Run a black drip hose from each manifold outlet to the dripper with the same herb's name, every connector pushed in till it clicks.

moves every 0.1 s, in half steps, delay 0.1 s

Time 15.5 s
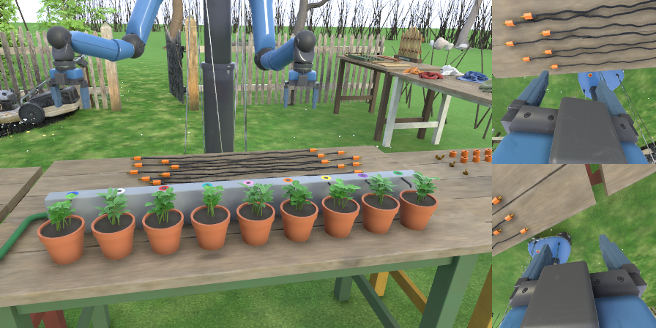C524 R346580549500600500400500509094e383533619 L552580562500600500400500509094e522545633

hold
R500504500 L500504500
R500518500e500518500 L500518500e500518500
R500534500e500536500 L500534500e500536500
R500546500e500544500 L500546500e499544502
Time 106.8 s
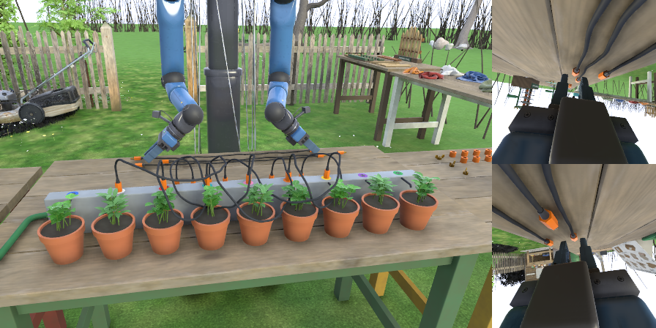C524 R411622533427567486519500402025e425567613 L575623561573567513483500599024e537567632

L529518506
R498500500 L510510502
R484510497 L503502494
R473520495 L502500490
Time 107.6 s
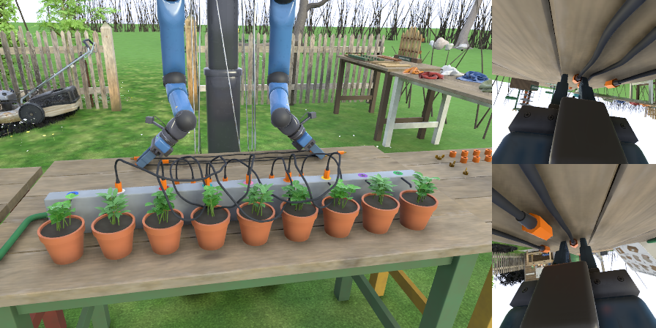C524 R406627532427567486519500402025e426567613 L577627560574567512483501599024e537567631

L498504502
hold
hold
R500502500500500498476 L498502502502500500476
hold
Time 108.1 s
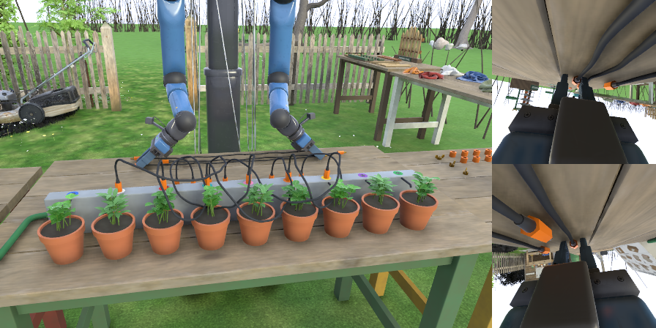C524 R405627532427566486519500402025e426567613 L577628560574566512483501599024e537567630

hold
R500502500
hold
hold
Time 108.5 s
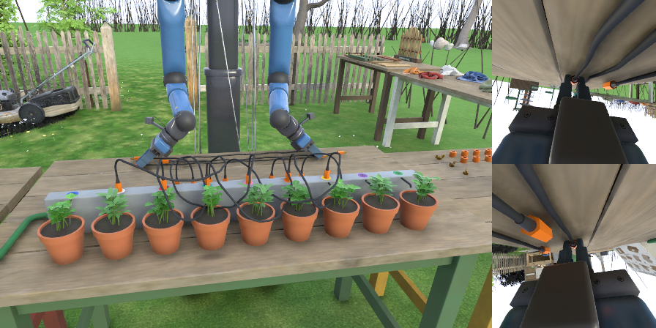C524 R406628532427567486519500402013e426567613 L576628561574566513483500599013e537567630

hold
hold
R500482498498502498500 L500482498497498504500
R503460496495506493500 L501460494493494507500
R506438489492512488500 L505438487488490510500
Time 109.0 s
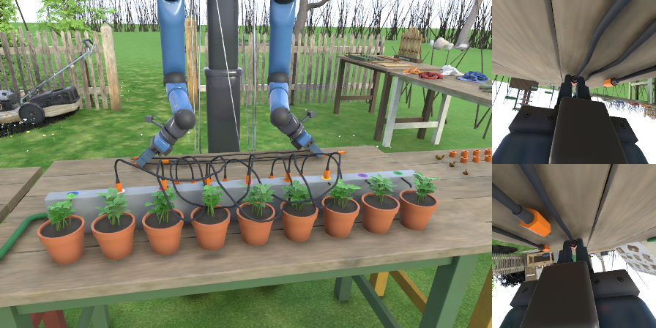C524 R406623531428568486517498401013e426567614 L576623560572569512481502598012e537567631

R510426482489516484500 L509426477485486513500
R518422469484518478500 L514424460481482515500
R525426456480518476500 L521426443478482516500
R528430449480518476500 L527430436476484518500
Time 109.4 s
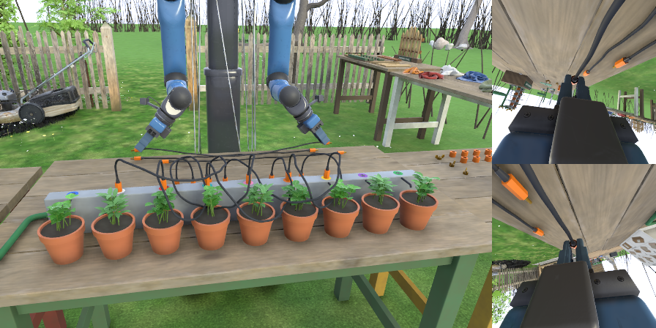C524 R410607525438578486502484401013e428567610 L579607551562578510468513594012e536568625

R529432447478516477500 L527430434476484518500
R529432447478516477500 L527432434477482516500
R528434449478516477500 L525432436477482516500
R530436451478516475500 L525434434475484515500
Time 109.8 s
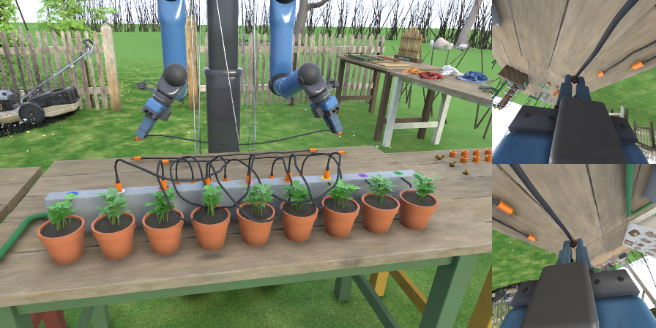C524 R416592513451585479486469406013e430568599 L585592537550587502454525585012e539567609

R532440451478518475500 L528438432477484516500
R538450452480518476500 L531450427477482516500
R543464457483518474500 L532464421478482518500
R546476462483520472500 L535476417478482518500
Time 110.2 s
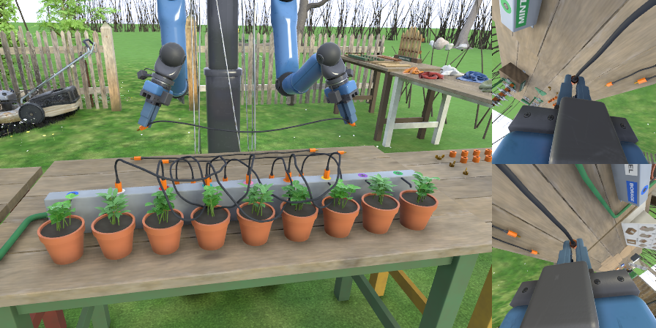C524 R424581502465589472466460415013e433567587 L592580520538592492439532573012e546563592

R550486465483520472500 L537484414478482518500
R553490468485518473500 L540488412480482520500
R555490468485518473500 L540488410480482520500
R558490466485520473500 L538490410480482520500
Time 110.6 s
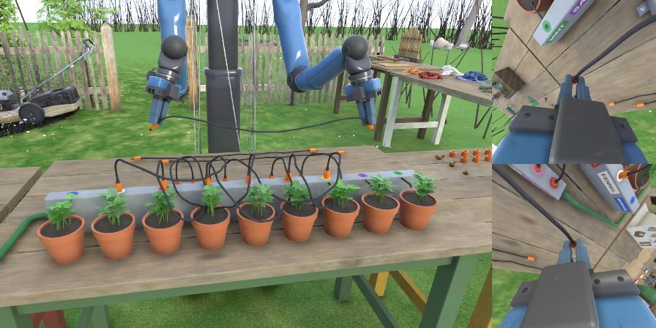C524 R436578494479591465445459427013e434566581 L601577500526595482425531558012e556555577

R561492469487520471500 L531492414480482520500
R577494482489520471500 L515494432478482520500
R593496496491520474500 L496496450478482518500
R603498506490520476500 L481500472478482518500
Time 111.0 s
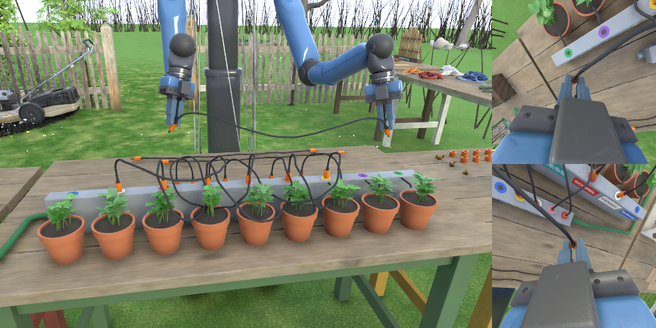C524 R453577490492591460427467440013e437565578 L604576484515594471413526542012e562548569

R606500511491520476500 L471502484478482518500
R606502513490520476500 L468502488478484516500
R607504515490518478500 L468502486480484517500
R605510515488518477500 L467506483480484517500
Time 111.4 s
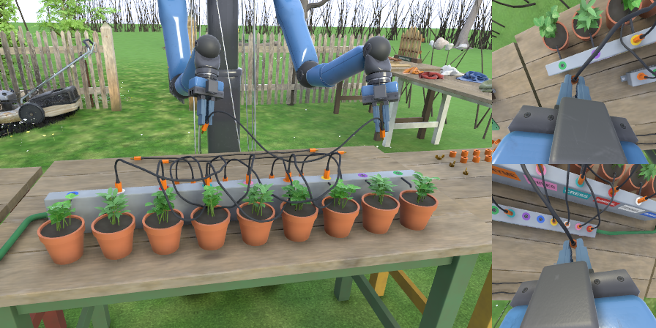C524 R477577493501588453414477455013e442565579 L598576481507590457406520526012e560552573

R601520514488520477500 L465512481480484517500
R595536517486518477500 L461518480478482516500
R586552519484518477500 L458524477478482516500
R572568516484518477500 L460528474478484518500
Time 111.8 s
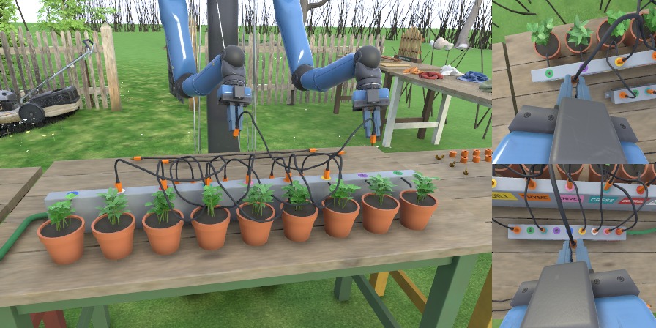C524 R499585496508582444405488470013e444566584 L589581476503583444401510510012e555556578

R558580507486518479500 L470532474480484517500
R540590492489514484500 L481540474486488511500
R523592478492508488500 L491544474490492508500
R514574462 L498540479
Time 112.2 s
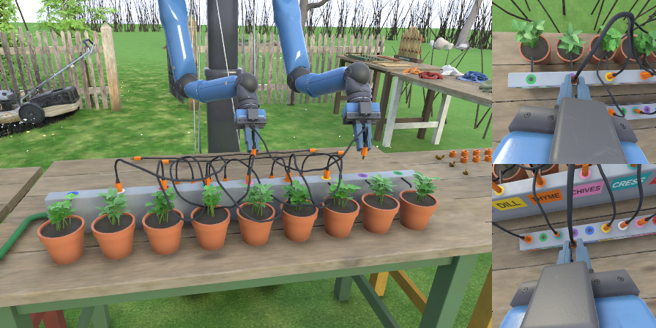C524 R509604495511576436402499481013e444566586 L584589470500576435400501500012e553558581

R510548451 L501530484
R507526456 L502520490
R501512472 L501512496
R501504486 L500504498
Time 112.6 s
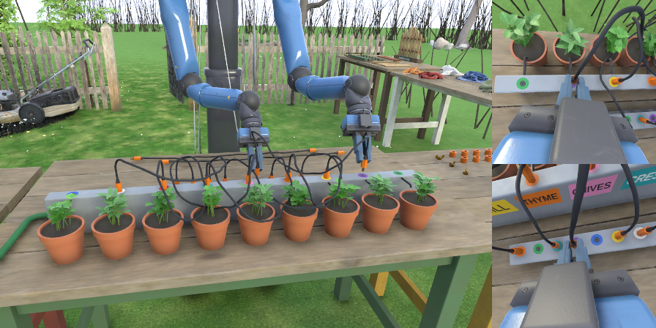C524 R511611486512576436402499481013e448564581 L585595467500576435400500500012e553557579

R499500494 L500500500
R498500498
hold
hold
